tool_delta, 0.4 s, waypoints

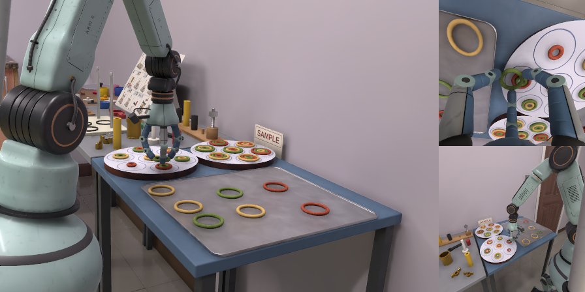R -141 352 1163, 0 100 0, -22 0 97, 43, tips 0 -30 146, 25 14 146, -27 15 147. Base. Camera 419, 1 26 96, 100 -5 0

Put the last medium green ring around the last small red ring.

R571547507499501499485t500502500i497499499m504498498 B500500500
